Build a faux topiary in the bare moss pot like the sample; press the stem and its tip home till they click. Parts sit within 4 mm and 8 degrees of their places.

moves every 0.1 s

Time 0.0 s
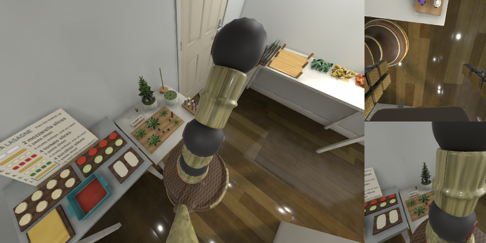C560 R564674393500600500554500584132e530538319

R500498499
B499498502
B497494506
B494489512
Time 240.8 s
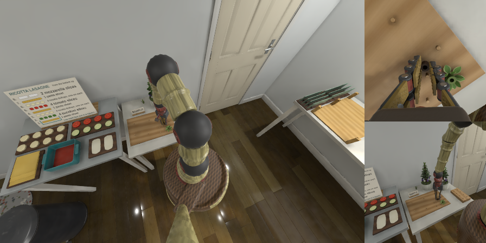C560 R462732385499600500594501465015e484570341

hold
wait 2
R500494498
R501489499
R502482501
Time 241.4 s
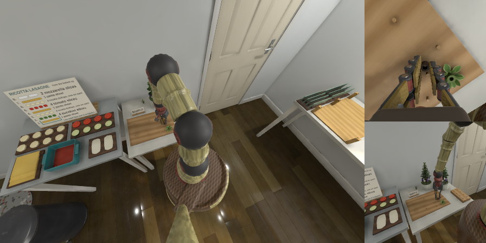C560 R462730385499600501594501465015e485568340

R503477504
R505469511500499499500
R508463516499498499500
R511457521499497500500
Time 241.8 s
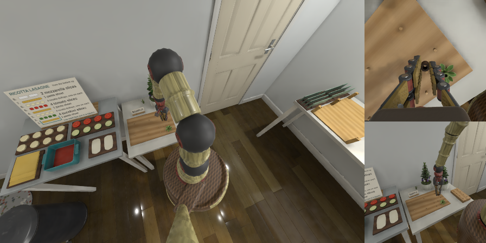C560 R464718389500600500594500466015e489562336

R513453525500497500500
R513451527500497500500
R513451526500496499500
R513451527500495499500
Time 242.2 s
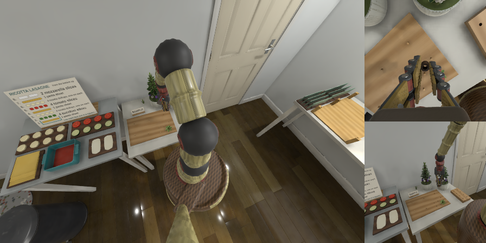C560 R469698401499600500596501471015e495553332

R513452527500494499500
R513452527500494500500
R514452527500494500500
R514452527500494499500
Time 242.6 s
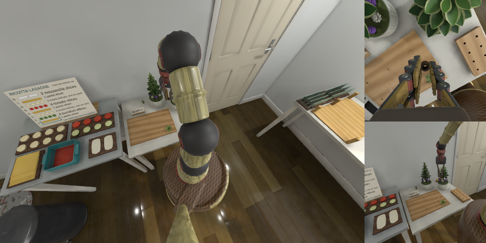C560 R475677413499600500598501480015e500548330

R514453528500495499500
R514454529501496500500
R515455529501496500500
R514458528500497499500
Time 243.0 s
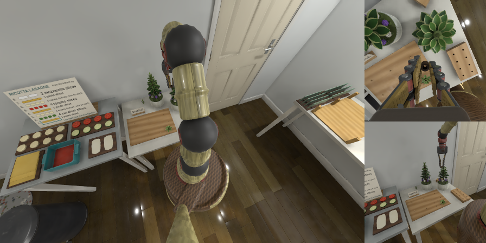C560 R481658426499600500599501487015e502546332

R513464527500498499500
R512475524500498500500
R510485519
R507498513
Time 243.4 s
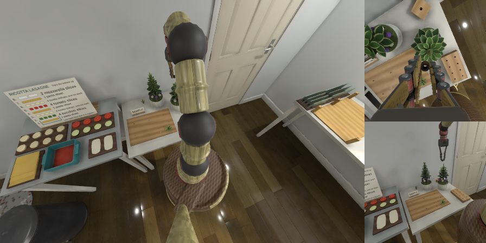C560 R486647437499600499599500490015e504547337

R504507507
R502509502
R501505500
R501502498
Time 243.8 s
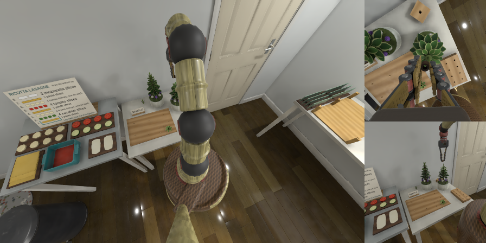C560 R487650439500600500599500490015e504549340

hold
hold
hold
R503499496
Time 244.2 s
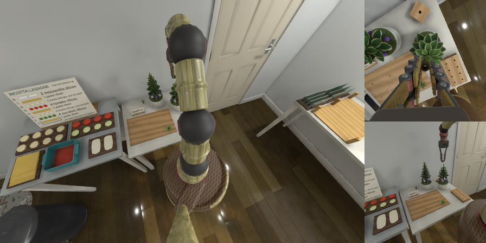C560 R487650439500600500599500490015e504549340

R506500494
R506504493
R504507495
R501509497
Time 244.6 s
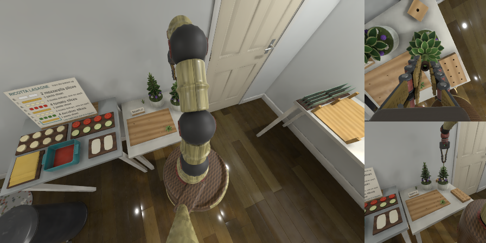C560 R489653437500600500599500490015e504549339

R500509499
R500512499
R500516498
R500520498
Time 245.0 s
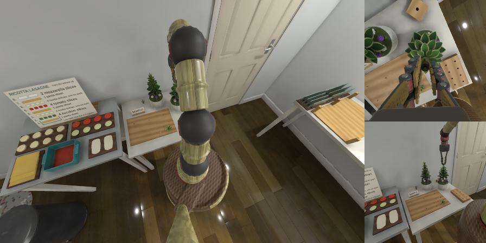C560 R489660437500600500599500490015e504550341

R500519498
R500513499
R501506499
hold
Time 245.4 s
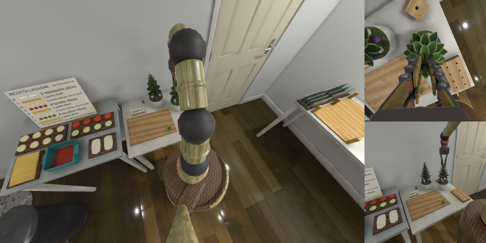C560 R489666437500600500599500490015e504552343

R500499498
hold
hold
R501499498500500500510
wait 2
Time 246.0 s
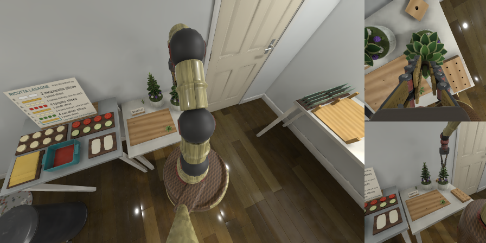C560 R489666437500600500599500490015e504552343

R500499499
Re499507500
hold
hold
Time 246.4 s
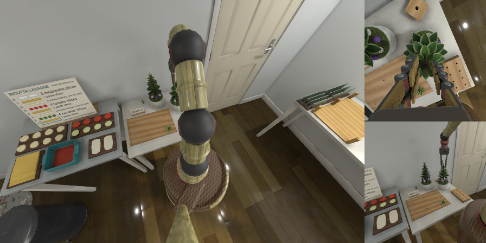C560 R489666437500600500599500490025e504553342

hold
hold
R500494498
R500489498
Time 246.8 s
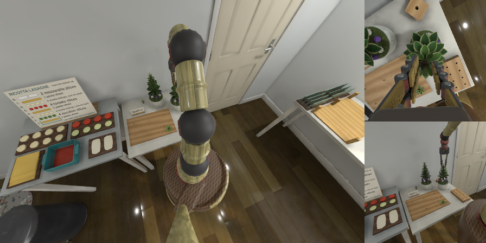C560 R489665437500600500599500490025e504553342

R500480498
R501473498
R500472496
R499477491500502500533
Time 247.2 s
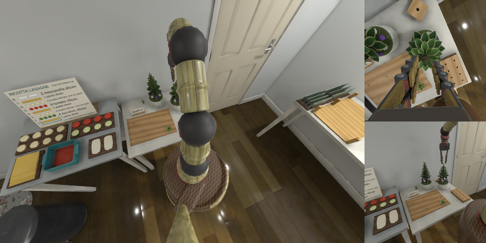C560 R489655436500600500599500489025e504550339

R496488485500504500500
R495499479500506500500
R493512472500509500500
R492521467500511500500
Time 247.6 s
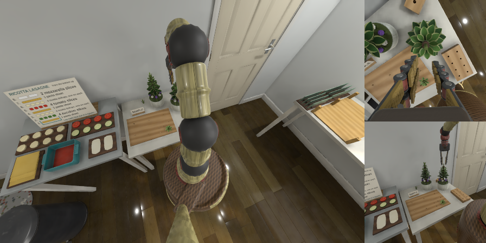C560 R486657427500600500598500478030e504546333

R491529464500513500500
R490534463500514500500
R491537463500516500500
R491538464500518500500
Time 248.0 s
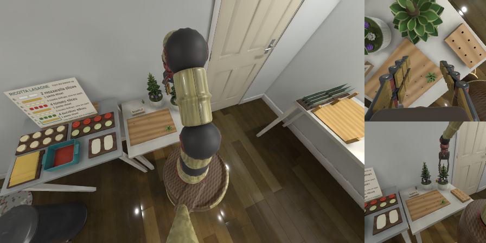C560 R482673412501600501590500457058e503546326

R491538465500518501500
R491538465500518501500
R492539465499518500500
R491539465499518500500
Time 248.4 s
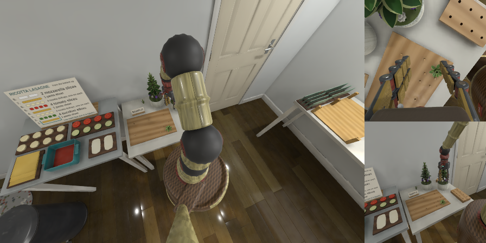C560 R478691397501600500575499434058e501548325

R491540466500517501500
R491540466501516501500
R492539467500514500500
R492539468500511500500
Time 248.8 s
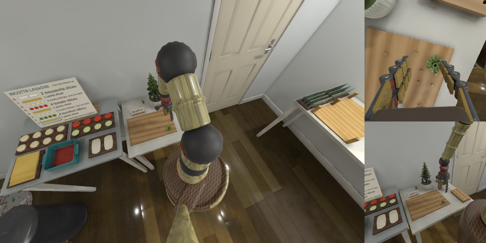C560 R474709383501600500558500418058e496553327

R493537471500509501500
R494533475500507501500
R496526481500505501500
R497519486
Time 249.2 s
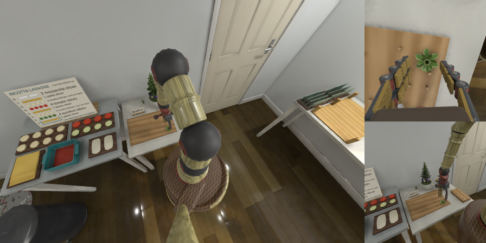C560 R472723374500600500550500413058e492559330

R498511492500501500500
R499506497
hold
hold
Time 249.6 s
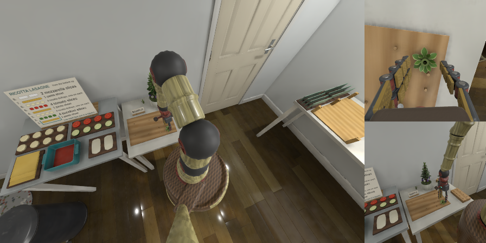C560 R471725373500600500549500413058e490562332

hold
R501501498501499501500
R501505498501498501500
R501510498
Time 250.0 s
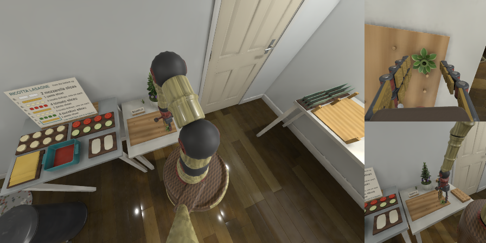C560 R472727373500600501551501414058e490562333

R500512499500499500493
R500509499
R501504500
hold
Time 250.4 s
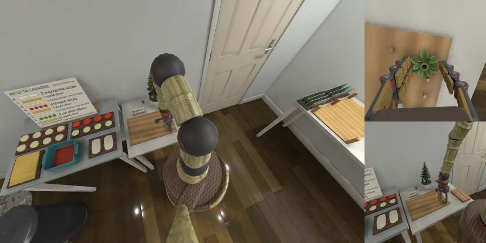C560 R472731372500600500551500414054e489565335

hold
hold
R500499499500500500485
hold
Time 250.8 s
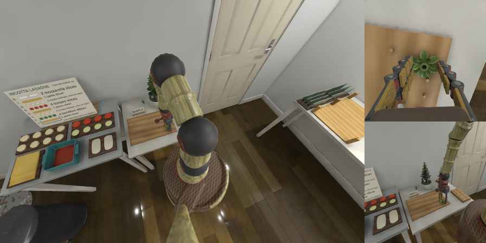C560 R472731373500600500551500414045e489566335

hold
hold
hold
R500498499500500500492
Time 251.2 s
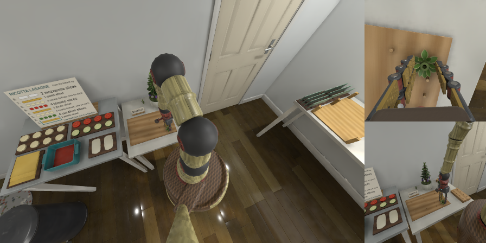C560 R472731373500600500551500414039e489566336

hold
hold
hold
hold
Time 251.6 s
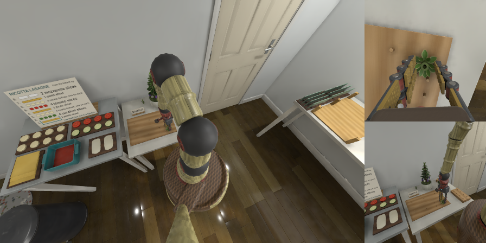C560 R472731373500600500551500414036e489566335

hold
R501499499500500500490
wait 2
R500499498500500500510
hold
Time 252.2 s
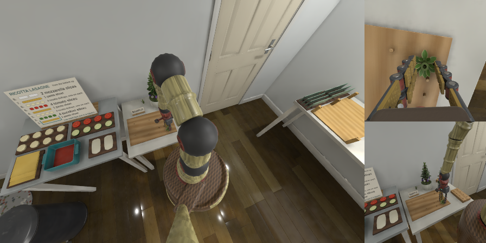C560 R472731372500600500551500414035e489566336

hold
R500499499501500500497
R500498500501500500494
hold
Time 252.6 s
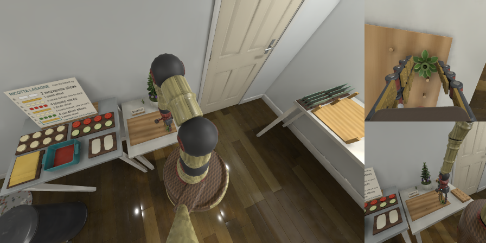C560 R472731372500600501552501414046e489566335

hold
hold
hold
hold
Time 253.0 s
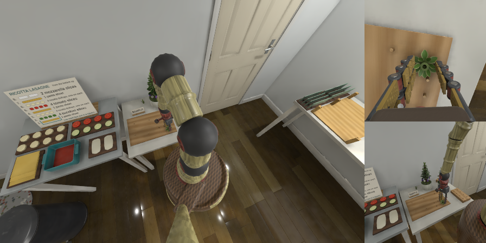C560 R472731373500600501551501414039e489566335

R501499499500500500494
hold
hold
R500499498500500500506
